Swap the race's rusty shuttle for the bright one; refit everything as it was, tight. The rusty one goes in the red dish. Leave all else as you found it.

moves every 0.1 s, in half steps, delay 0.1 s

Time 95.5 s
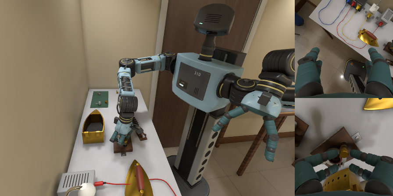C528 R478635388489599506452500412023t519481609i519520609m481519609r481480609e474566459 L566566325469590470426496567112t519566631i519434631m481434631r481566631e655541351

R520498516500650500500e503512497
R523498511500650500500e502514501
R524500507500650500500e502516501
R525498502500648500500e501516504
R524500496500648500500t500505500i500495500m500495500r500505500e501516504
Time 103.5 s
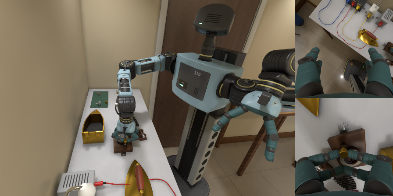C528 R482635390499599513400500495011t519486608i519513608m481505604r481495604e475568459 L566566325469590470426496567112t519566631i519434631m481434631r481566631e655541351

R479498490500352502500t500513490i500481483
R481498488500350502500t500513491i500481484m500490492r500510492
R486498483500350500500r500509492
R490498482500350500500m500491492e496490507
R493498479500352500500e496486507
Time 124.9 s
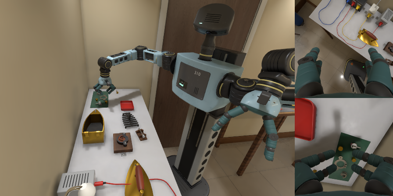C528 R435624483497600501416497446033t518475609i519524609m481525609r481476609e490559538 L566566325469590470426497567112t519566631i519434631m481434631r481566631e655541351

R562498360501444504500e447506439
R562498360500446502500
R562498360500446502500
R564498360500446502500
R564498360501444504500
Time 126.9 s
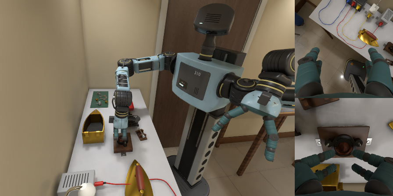C528 R473635392492600498521500402034t518475609i519525609m481525609r481475609e471568469 L566566325469590470426496567112t519566631i519434631m481434631r481566631e655541351

R500512502
hold
hold
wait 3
Rt500506500i500494500m500494500r500506500
Rt500512500i500488500m500488500r500512500
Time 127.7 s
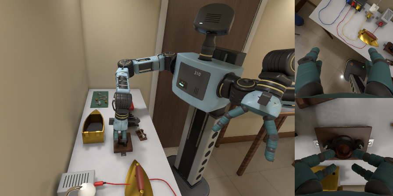C528 R473637392492600498521500402034t518475609i519525609m481525609r481475609e471570469 L566566325469590470426496567112t519566631i519434631m481434631r481566631e655541351

Rt500505500i500495500m500495500r500504500
R501500504t500501498i500497498m500497498r500503498
Rt500501497i500496496m500499497r500501497
Rt500506497i500492496m500494497r500506497
Ri500492497r500506498
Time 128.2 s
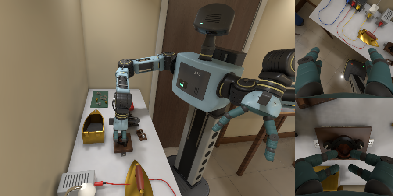C528 R473637392492600498521500402023t518480609i519519609m481517608r481483608e471570469 L566566325469590470426496567112t519566631i519434631m481434631r481566631e655541351

Ri500491496m500495498r500506498
Rt500507497i500490495m500496498
Rt500507496i500489494
hold
Rt500508496i500488493m500498499r500502499
hold
R500498502t500509495i500486492m500498499r500503498
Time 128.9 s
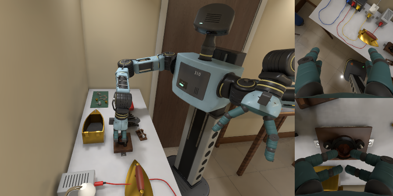C528 R473637392492600498521500402023t519481609i519520609m481509604r481491605e471570469 L566566325469590470426496567112t519566631i519434631m481434631r481566631e655541351

R500496502
R500490502t500510494i500485491m500498498r500502498
R500484502
R500478502i500484489m500497499r500502499
R500472502t500510493i500483488
R499466504t500511493i500482488m500497499r500503499
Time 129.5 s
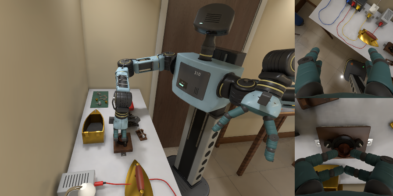C528 R473635392492600498521500402022t519481609i519520610m481507603r481493603e471569469 L566566325469590470426496567112t519566631i519434631m481434631r481566631e655541351

R499458506i500482487m500497498r500503498
R496446517t500512493i500481487e491470516
R492432535t500512492i500481486m500497497r500504497
R482428566i500480485m500496497
R475436602t500513492r500504497
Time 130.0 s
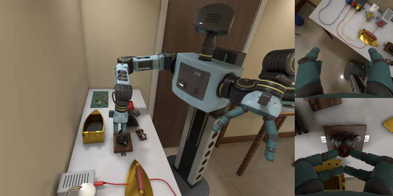C528 R473626394491600498521500402022t519481609i519520610m481506603r481494603e470564472 L566566325469590470426496567112t519566631i519434631m481434631r481566631e655541351

R470454634t500513491i500479484m500495497r500504497
R470474653
R474490662t500514491i500478483m500495496r500505496
R479498663t500514490i500478482m500494495r500506495e528492656
R485500664i500477481e543486658
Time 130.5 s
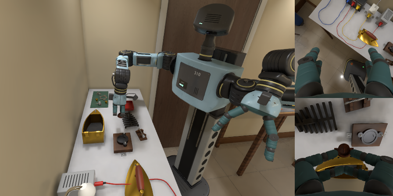C528 R467617418491600497521499402022t519481609i519520610m481506603r481494603e468561497 L566566325469590470426496567112t519566631i519434631m481434631r481566631e655541351

R491500664t500515490r500507495
R500500666t500515489i500477480m500493494
R506500665
R512504666t500516488i500476478m500492493r500508493
R515512663
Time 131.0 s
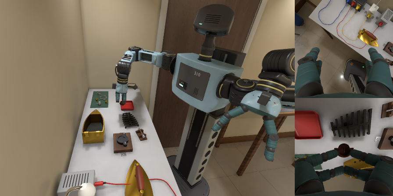C528 R466617451491600497521499402022t519481609i519520610m481505603r481495603e481559528 L566566325469590470426496567112t519566631i519434631m481434631r481566631e655542351

R519532654i500475477
R522562639
R522586612
R518598576
R510592545
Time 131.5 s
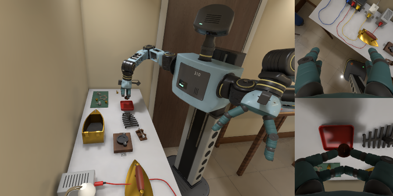C528 R469625480492600497521499402022t519481609i519520610m481505603r481495602e506557549 L566566325469590470426496567112t519566631i519434631m481434631r481566631e655542351

R505576521
R502556510
R503542505
R502532501
R502524501
